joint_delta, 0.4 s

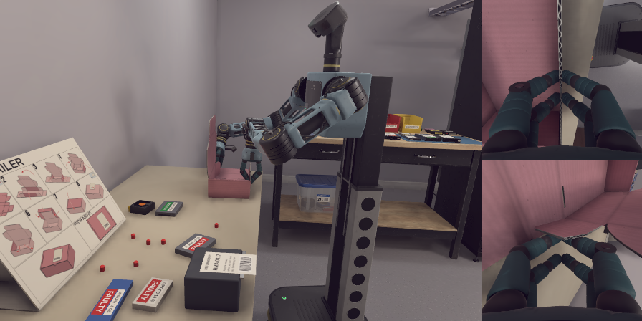R joints 15 49 -23 83 102 -64 -79, 494 -241 41, 23 75 -62, 18 59 79, 0, tips 18 -7 129, 19 7 129, -19 6 129, -19 -7 129. L joints 55 15 -84 106 54 -96 80, 342 -24 49, 4 0 -100, -99 12 -4, 0, tips 19 5 130, 19 -7 130, -19 -7 131, -19 6 131. Torso joints 770. Base. Camera 497 1248 464, -9 -96 -25, -100 8 3

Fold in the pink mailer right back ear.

R392527495657459601573508t500495502i500505503m500505503r500497502 L496499497494498506497500t500480488i500531478m500534476r500468477 B500500500
